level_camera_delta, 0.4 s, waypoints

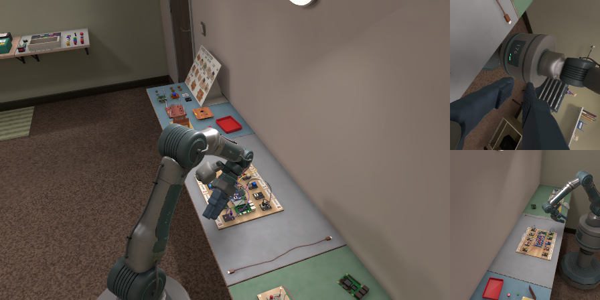R -87 910 862, -50 59 -63, -42 -80 -43, 21. Base. Camera 1063, -2 58 81, 100 3 0

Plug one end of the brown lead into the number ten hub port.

R522520454466537485500 B500500500
